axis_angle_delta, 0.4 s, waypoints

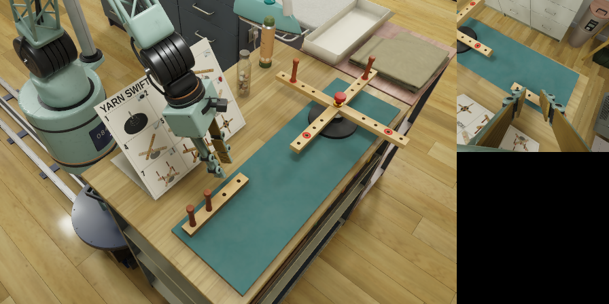R 705 -139 216, 32 3 -95, 6 -100 -1, 39. Base. Camera 950 -652 995, -25 56 -79, 92 40 0

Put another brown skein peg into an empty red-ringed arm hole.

position: -2.3 -5.2 -1.7; rotation: -0.46 0.38 -0.80 1.9; gripper: 3.9
base: 0.0 0.0 0.0
